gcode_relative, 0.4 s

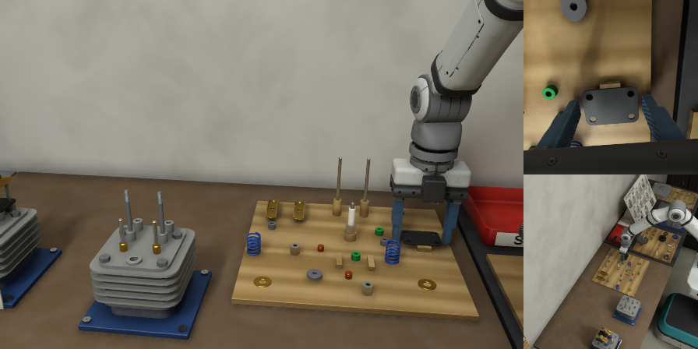R 629 122 27, 0 0 -100, 2 -100 0, 69. Base. Camera -137 285 450, 91 12 -40, 13 -99 0

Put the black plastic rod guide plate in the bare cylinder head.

G91 G1 X0.5 Y0.0 Z-0.4 A0.0 B0.0 C0.0 S47.6
